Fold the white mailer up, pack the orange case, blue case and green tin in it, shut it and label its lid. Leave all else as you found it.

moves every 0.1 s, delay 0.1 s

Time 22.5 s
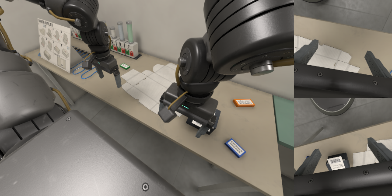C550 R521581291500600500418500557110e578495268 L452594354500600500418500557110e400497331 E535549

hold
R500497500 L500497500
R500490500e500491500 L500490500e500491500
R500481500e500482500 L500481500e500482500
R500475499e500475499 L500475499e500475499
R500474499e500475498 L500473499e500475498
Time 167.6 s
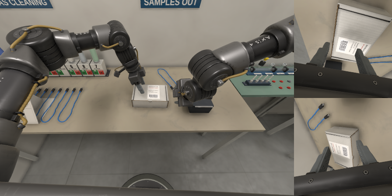C550 R533608346491580559507560420061e589519317 L488611362531595500503499600060e416539328 E502549

R501500499 L480489495
L492496498
hold
hold
hold
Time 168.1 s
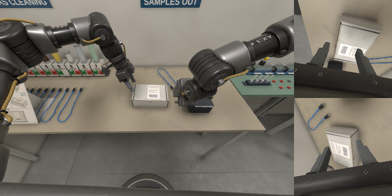C550 R533608346491580559507560420061e589519317 L478606360531595499503500600060e406536325 E502549

hold
hold
R500500498
hold
hold
hold
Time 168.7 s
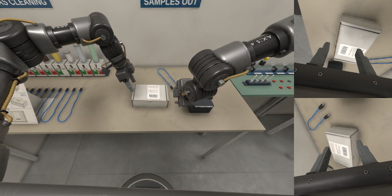C550 R533608345491580559507560420061e588518317 L478606360531595499503500600060e406536325 E502549

hold
hold
hold
hold
hold
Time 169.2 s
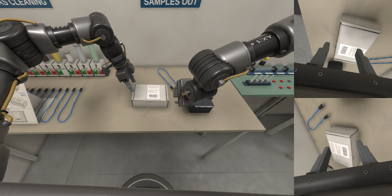C550 R533608345491580559507560420061e589518317 L478606360531595499503500600060e406536325 E502549

hold
hold
hold
hold
hold
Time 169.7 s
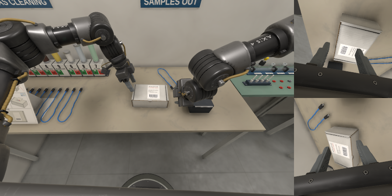C550 R533608345491580559507560420061e589518317 L478606360531595499503500600060e406536325 E502549

done
